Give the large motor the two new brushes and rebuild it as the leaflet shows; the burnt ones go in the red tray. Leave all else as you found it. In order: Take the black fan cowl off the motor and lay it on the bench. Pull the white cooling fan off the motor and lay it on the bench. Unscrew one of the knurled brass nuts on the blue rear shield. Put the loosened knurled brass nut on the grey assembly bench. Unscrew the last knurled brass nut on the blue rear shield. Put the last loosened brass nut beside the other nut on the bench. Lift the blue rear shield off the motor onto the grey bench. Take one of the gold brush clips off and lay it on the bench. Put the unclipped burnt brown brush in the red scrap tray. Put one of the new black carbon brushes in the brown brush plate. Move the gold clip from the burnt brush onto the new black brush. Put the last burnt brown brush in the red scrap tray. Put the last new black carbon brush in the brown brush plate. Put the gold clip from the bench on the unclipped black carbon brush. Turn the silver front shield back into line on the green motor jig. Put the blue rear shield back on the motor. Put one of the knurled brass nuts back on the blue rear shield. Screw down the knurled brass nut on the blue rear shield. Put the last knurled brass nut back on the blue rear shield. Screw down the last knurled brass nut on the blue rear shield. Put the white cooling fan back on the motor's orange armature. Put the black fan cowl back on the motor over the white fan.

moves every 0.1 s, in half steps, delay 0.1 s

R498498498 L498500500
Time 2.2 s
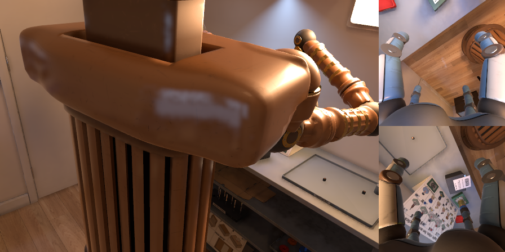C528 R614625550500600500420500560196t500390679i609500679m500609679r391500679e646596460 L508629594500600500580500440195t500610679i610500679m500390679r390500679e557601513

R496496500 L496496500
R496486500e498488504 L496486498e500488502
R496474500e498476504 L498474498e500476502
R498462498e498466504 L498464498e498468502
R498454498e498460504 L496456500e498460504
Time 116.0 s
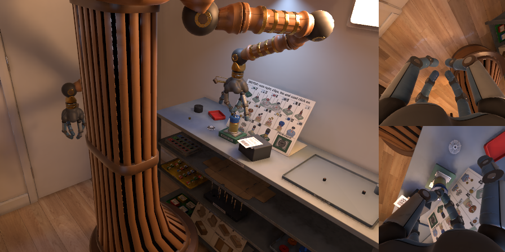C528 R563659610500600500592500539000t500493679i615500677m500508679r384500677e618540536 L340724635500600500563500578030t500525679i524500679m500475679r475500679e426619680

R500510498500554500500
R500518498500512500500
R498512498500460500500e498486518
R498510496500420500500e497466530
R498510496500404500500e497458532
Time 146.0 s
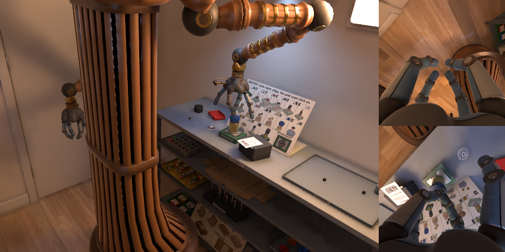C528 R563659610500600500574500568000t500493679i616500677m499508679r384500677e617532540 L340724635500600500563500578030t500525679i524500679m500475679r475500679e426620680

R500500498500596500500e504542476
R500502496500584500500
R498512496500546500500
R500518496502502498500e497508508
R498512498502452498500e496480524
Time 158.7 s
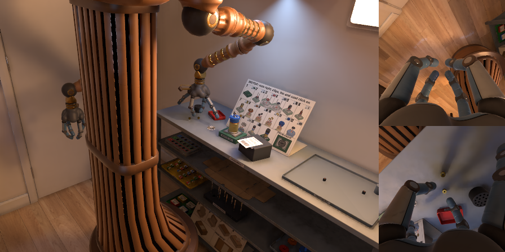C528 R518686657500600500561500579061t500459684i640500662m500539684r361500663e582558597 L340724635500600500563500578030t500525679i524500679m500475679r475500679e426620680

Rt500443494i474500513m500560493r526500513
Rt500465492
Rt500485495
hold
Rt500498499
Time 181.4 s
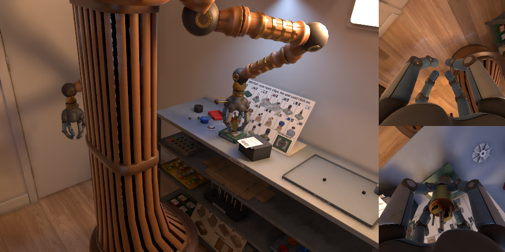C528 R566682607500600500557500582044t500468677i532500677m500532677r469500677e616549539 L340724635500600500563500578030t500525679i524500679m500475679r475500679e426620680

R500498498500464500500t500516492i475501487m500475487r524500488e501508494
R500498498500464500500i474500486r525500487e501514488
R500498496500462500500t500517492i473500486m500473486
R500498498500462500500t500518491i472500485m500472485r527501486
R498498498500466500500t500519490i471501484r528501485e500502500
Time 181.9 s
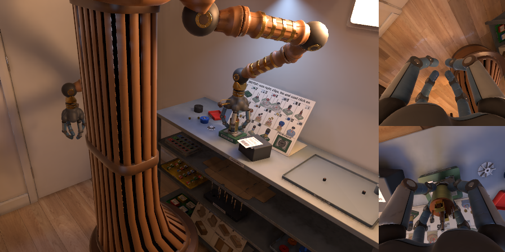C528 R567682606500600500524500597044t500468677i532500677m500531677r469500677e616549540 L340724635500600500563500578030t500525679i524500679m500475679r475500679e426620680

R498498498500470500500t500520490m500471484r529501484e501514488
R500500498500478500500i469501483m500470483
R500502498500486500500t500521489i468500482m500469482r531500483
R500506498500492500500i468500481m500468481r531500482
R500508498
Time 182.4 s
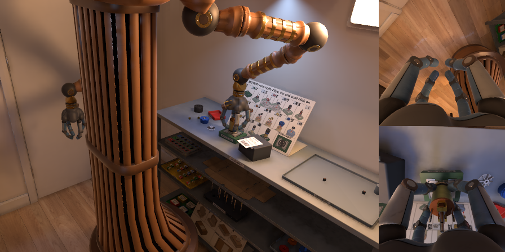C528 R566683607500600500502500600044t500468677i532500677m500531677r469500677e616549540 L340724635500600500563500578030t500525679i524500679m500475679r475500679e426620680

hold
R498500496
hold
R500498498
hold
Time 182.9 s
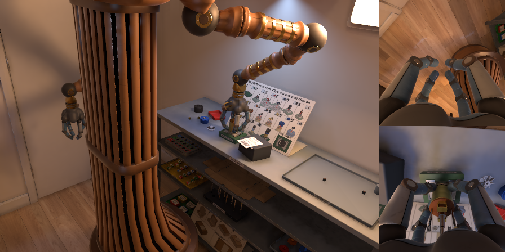C528 R566684606500600500501500600044t500468677i532500677m500531677r469500677e616550540 L340724635500600500563500578030t500525679i524500679m500475679r475500679e426620680

R500498498
Ri469501482m500470483r530501483
Rt500510495i484500493m500485493r515500493
Rt500499500i499500500m500499500r501500500
Ri501500500m500501500r499500500
Rt500499500i501500500m500501500r499500500
Rt500499499i501500499m500501499r499500499
Rt500497499i502500499m500502499r498500499
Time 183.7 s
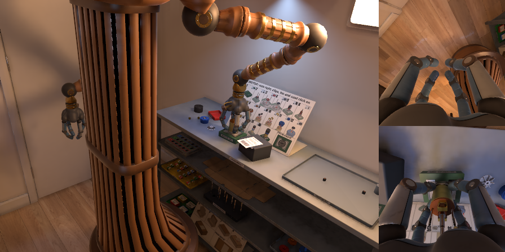C528 R566684606500600500501500600048t500466678i534500678m500534678r467500678e616550540 L340724635500600500563500578030t500525679i524500679m500475679r475500679e426620680

Rt500489500i510500500m500511500r489500500
Rt500490501i510500501m500511501r489500501
Rt500494502r491500502
Rt500498501m500504501
Ri502500501
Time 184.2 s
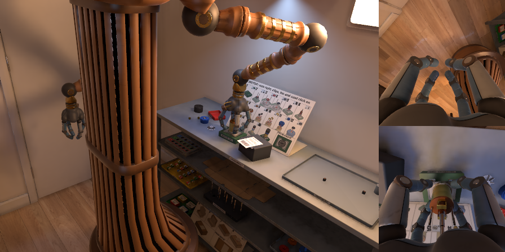C528 R566684606500600500501500600069t500455678i544500678m500544678r456500678e616550540 L340724635500600500563500578030t500525679i524500679m500475679r475500679e426620680

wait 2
Rt500503500i497500500m500498500r503500500
R498500496t500504500i495500500m500496500r505500500
Rt500504500i495500500r505500500
Rt500504500i495500500m500496500r505500500
Rt500504500i495500500m500496500r505500500
Rt500504500i495500500m500496500r505500500
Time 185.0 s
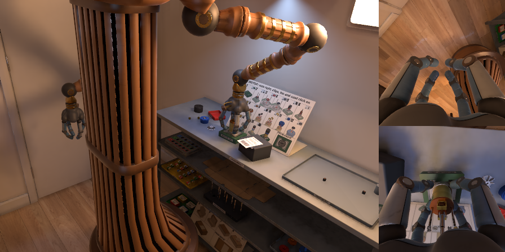C528 R566684606500600500501500600063t500460679i540500679m500541678r460500679e616550540 L340724635500600500563500578030t500525679i524500679m500475679r475500679e426620680

Rt500504500i495500500m500496500r505500500
R500496498t500504500i495500500m500496500r505500500
R500490498t500504500i495500500m500496500r505500500
R500486496500502500500t500504500i495500500m500496500r505500500
R498488496500508500500t500504500i500500499m500496500r501500499
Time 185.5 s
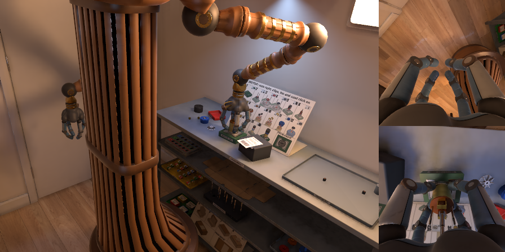C528 R566683606500600500501500600050t500466679i534500679m500535678r466500679e616550540 L340724635500600500563500578030t500525679i524500679m500475679r475500679e426620680

R498494498500518500500t500501500i497500499m499500500r503500499
R500498498500526500500t500505497i489500495m500492496r511500495
R500498498502534500500t500510495i481500492m500484493r519500492
R500498498502538500500t500514493i477500489m500479490r523500489
R500498498500538500500t500513494m500481491
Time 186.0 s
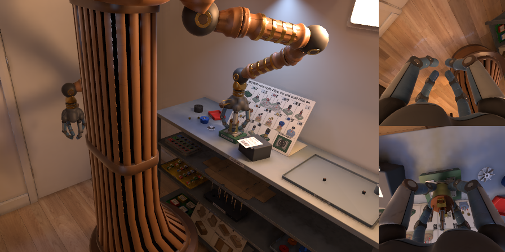C528 R566682606500600500521500598045t500468678i533500679m500533678r468500679e617552536 L340724635500600500563500578030t500525679i524500679m500475679r475500679e426620680

R500498498500538500500e499518488
R498498498500538500500
R498498496500538498500
R500498496500538498500
R500498498500538500500
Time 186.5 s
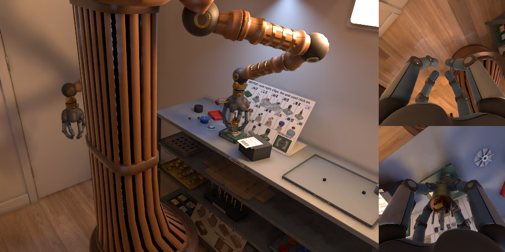C528 R566682606500600500555500584044t500469678i532500679m500533678r469500679e616559531 L340724635500600500563500578030t500525679i524500679m500475679r475500679e426620680

R500498498500538500500e497520486
R500500498502538500500
R500498498502538500500
R500498498500538500500e495522486
R498498498500538500500
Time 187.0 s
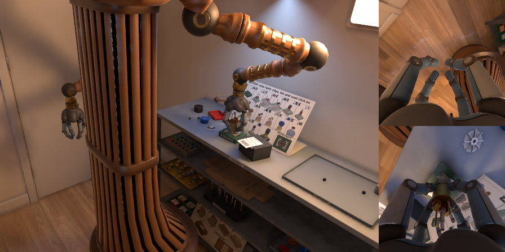C528 R566682606500600500581500558044t500469678i532500679m500532678r469500679e615565526 L340724635500600500563500578030t500525679i524500679m500475679r475500679e426620680

R498498498500540500500
R500498498500540500500e493522487
R500498498500538498500
R500498496500536498500
R498500496500534500500
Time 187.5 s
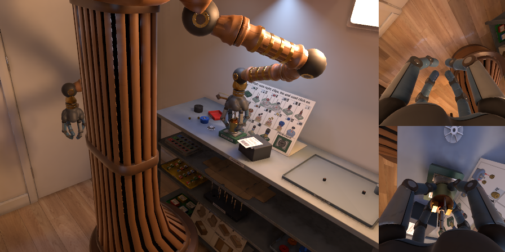C528 R566682606500600500597500524044t500469678i532500679m500532678r469500679e613572522 L340724635500600500563500578030t500525679i524500679m500475679r475500679e426620680

R500500498500530500500
R500502498502522500500e497510494
R500504498502514500500
R500508498
R500510498
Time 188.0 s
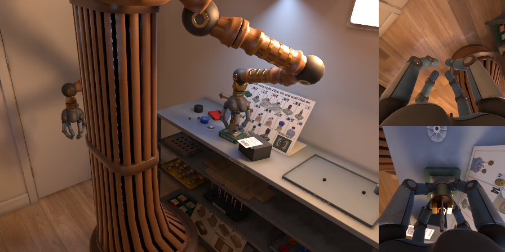C528 R566683606500600501600500499044t500469678i532500679m500532678r469500679e612576519 L340724635500600500563500578030t500525679i524500679m500475679r475500679e426620680

R500510496
Rt500508496i486501494m500488495r514500494
Rt500502499i496500499m500497499r503500499
Rt500499500i501500500m500501500r499500500
Rt500499500i501500500m500501500r499500500
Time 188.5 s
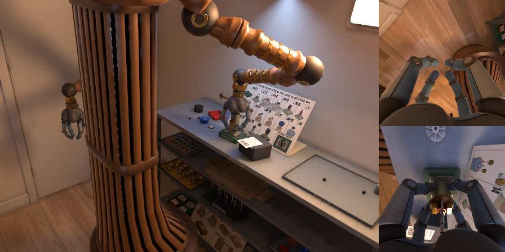C528 R566683606500600501600500499046t500468678i533500679m500533678r468499679e611577519 L340724635500600500563500578030t500525679i524500679m500475679r475500679e426620680

Rt500499500i502500500m500502500r498500500
Rt500498500i502500500m500503500r498500500
Rt500494500i506500500m500506501r492500500
R498498498t500493500r493500500
Rt500496500
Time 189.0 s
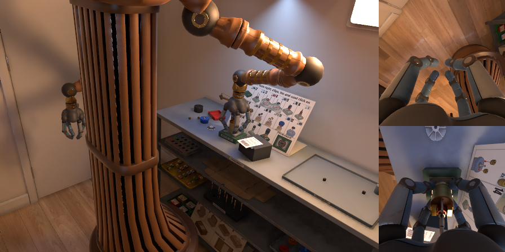C528 R567684606500600501600500499056t500462678i538500679m500538678r462499679e611577519 L340724635500600500563500578030t500525679i524500679m500475679r475500679e426620680

Rr498501500
Rm500501500
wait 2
R498508498
R498514498
R500510498
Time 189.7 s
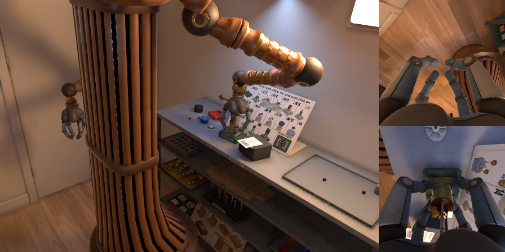C528 R566685606499600500600501499061t500459678i540500679m500540679r459500679e611578519 L340724635500600500563500578030t500525679i524500679m500475679r475500679e426620680

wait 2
Rt500502500i497501500m500498500r503500500
Rt500504500i495501500m500496500r505500500
Ri495500500
Rt500504500i495500500m500496500r505500500
Rt500504500i500500499m500501500r505500500
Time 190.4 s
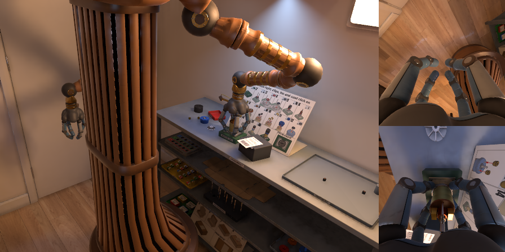C528 R566686606500600501600500499055t500463678i537500679m500538679r463500679e611579519 L340724635500600500563500578030t500525679i524500679m500475679r475500679e426620680

Rt500499500i498500499m500499500r501500500
Rt500508496i484500493m500485494r514500494
Rt500518491i470500486m500471486r526500486
Rt500525487i462500479m500464479r536500479
Ri464501480m500465481
Rt500517491i472501484m499473485r528500485
Ri471501484m499472485r528499485
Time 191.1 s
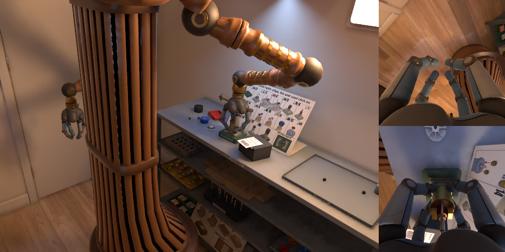C528 R566685606500600501600500499040t500470676i529499676m501530676r470501676e611578519 L340724635500600500563500578030t500525679i524500679m500475679r475500679e426620680

Rt500518491i470500483m499471484r529499484
R500500498t500519490m499470483r530499483
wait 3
R500498498
hold
hold
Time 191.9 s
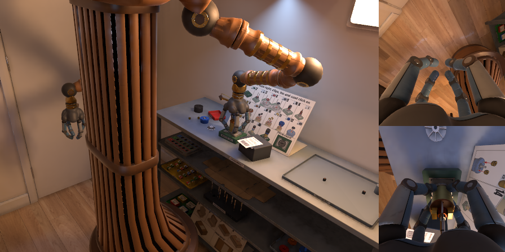C528 R566685606500600500600500499041t500470676i529500677m500530676r470500676e611578519 L340724635500600500563500578030t500525679i524500679m500475679r475500679e426620680

hold
Ri472500483m500472483r529499483
Rt500509496i486500493m500486493r515500493
Rt500499500i500500501m500500501r500500501
Ri501500500m500501500r499500500
Rt500499500i502500500m500502500r498500500
Rt500499500i503500500m500503500r497500500
Rt500498500i503500500m500503500r497500500
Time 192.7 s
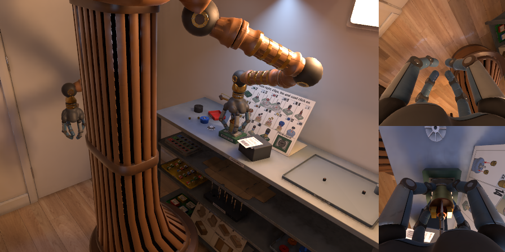C528 R566685606500600501600500499045t500467677i530499677m500531677r469500677e611578519 L340724635500600500563500578030t500525679i524500679m500475679r475500679e426620680

Rt500498499r497500500
Rt500499499
Rt500501500
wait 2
Rt500497502i504501502m500505502r496500502
Rt500500502r500500502
hold
Rt500503501r503500501
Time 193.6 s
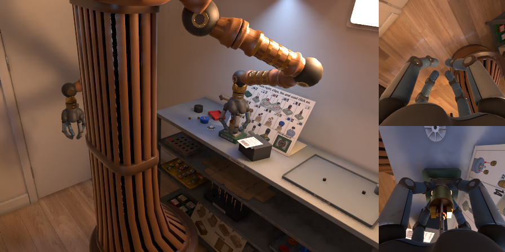C528 R566685606500600501600500499054t500464678i536500678m500538678r463500678e611578519 L340724635500600500563500578030t500525679i524500679m500475679r475500679e426620680

Rt500504500i501500500r504500500
Rt500500499i498500500m500499500r502499500
R500500498t500504498i492500497m500492498r507499497
hold
Ri494500498r507500497
hold
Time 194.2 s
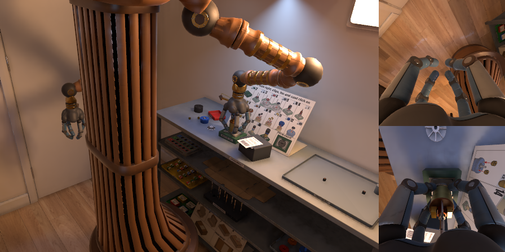C528 R566685606500600500600500499047t500468678i533500678m500534678r466500678e611578519 L340724635500600500563500578030t500525679i524500679m500475679r475500679e426620680

hold
Ri496500499r505500498
Rt500501500i499500500m500499500r501500500
Rt500499500i501500500m500501500r499500500
Rt500498500i502500500m500502500r499500500
Rt500498500i502500500m500502500r498500500
Rt500497500i503500500m500503500r497500500
Rt500497500r497500500
Rm500501500
Rt500498500i502500500r498500500
Rt500498500i502500500m500501500
R498500498i502500501m500501501
R500506496i502500501m500502501
R500512496
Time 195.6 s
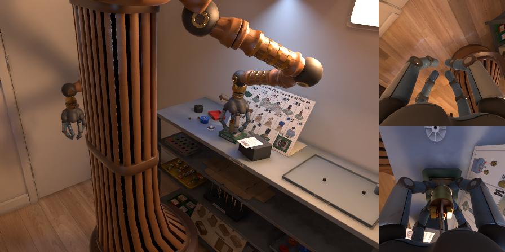C528 R566685607500600501600500499058t500461678i538500678m500538678r461500679e611578519 L340724635500600500563500578030t500525679i524500679m500475679r475500679e426620680

R500510496
hold
R500508498r499500501
Rm499501501
Rt500499501
R500508496500500500500i501500501
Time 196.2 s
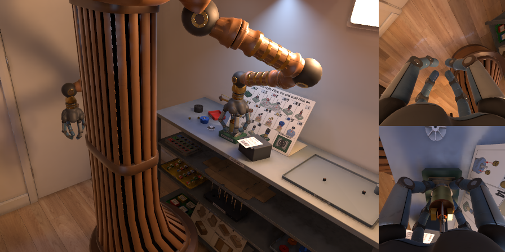C528 R566686606500600500600500499059t500461678i539500679m500539678r461500678e611579519 L340724635500600500563500578030t500525679i524500679m500475679r475500679e426620680

Rt500502501i498500501m500498501r502500501
Rt500504500i496500500m500496500r504500500
Rt500505500i495500500m500495500r505500500
Rt500505500i494500500m500495500r505500500
Rt500501499i498500499m500498499r501500499
Rt500505497i492500496m500491496r508500496
Rt500510495i485500493m500485493r514500493
Rt500512495i482500493m500483493r517500493
hold
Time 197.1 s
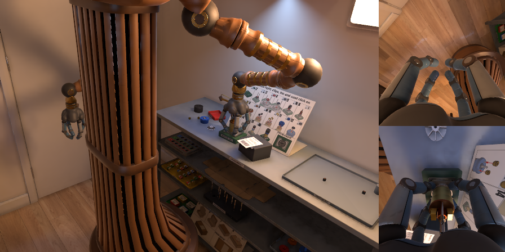C528 R566686606500600501600500499051t500465678i535500678m500535678r465500677e611579519 L340724635500600500563500578030t500525679i524500679m500475679r475500679e426620680

hold
R500502496
R500498496
R500494498
R500490498
R498488496t500507497i488500495m500490496r510499496
R498492496t500504498i493500496r507500497
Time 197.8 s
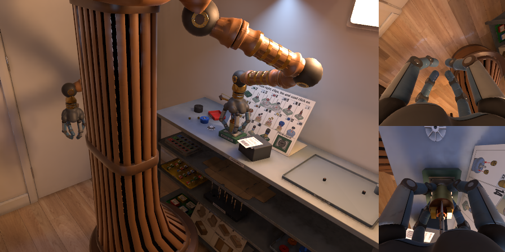C528 R566685606500600501600500499043t500468677i531500677m500531676r469500677e611578519 L340724635500600500563500578030t500525679i524500679m500475679r475500679e426620680

Rt500505498i491500496m499492497r508500497
Rt500507498m499490496
Rt500508497i490500496m500489495r509500496
Rt500509496i489500495m500487494r511500495
hold
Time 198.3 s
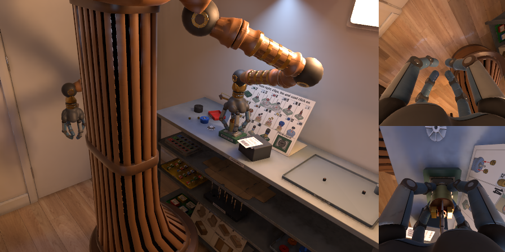C528 R566684606500600500600500499045t500467678i531500677m500532677r469500677e611578519 L340724635500600500563500578030t500525679i524500679m500475679r475500679e426620680

R500500498
R500502498t500506497i491500496m500491496r509500496
Rt500502499i497500499m500497499r503500499
Rt500499500i499500500m500501500r501500500
Rt500499500i501500500m500501500r499500500
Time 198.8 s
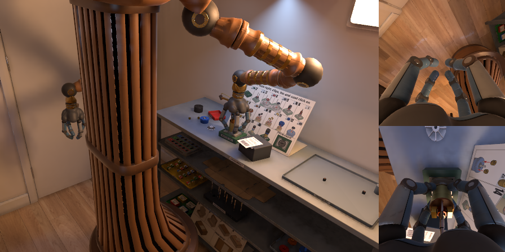C528 R566684606500600500600500499046t500467678i533500678m501533677r467500677e611578519 L340724635500600500563500578030t500525679i524500679m500475679r475500679e426620680

Rt500498500i501500500m500502500r499500500
Rt500498499i502500499r498500499
Rt500494500i507500500m500506500r493500500
Rt500492501i509500501m500509501r491500501
Rt500493501i508500501
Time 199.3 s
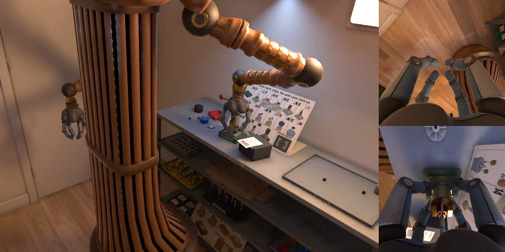C528 R566684606500600500600500499057t500461677i538500678m501537677r462500677e611578519 L340724635500600500563500578030t500525679i524500679m500475679r475500679e426620680

Rt500496501m499505501r496500501
R498498498500502500500r498500501
R498494498500508500500i501500500
R500488498500516500500m500501500r499500500e500500498
R500480498500524500500i501500500
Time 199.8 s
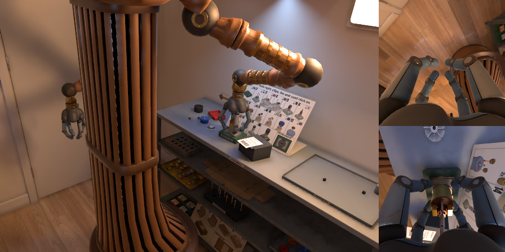C528 R566684606500600500600500495068t500456679i544500678m500544679r456500679e611579518 L340724635500600500563500578030t500525679i524500679m500475679r475500679e426620680

R500474498500530500500
R500472498500534500500
R500472498500536500500e497508490
R498472498500536500500
R498472498500536500500
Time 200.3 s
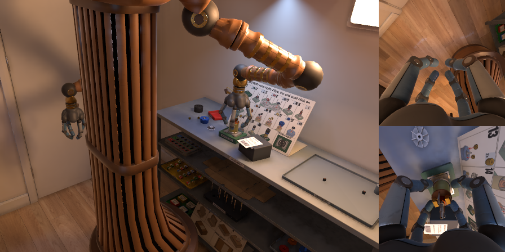C528 R567676606500600500594500465069t500456679i545500679m500544679r456500679e610580515 L340724635500600500563500578030t500525679i524500679m500475679r475500679e426620680

R498472498500536500500
R500472496500534500500e497506494
R500470498500534500500
R500472498500530500500t500503500i497500500m500497500r503500500
R498478498500522500500t500505500i496500500m500496500r504500500
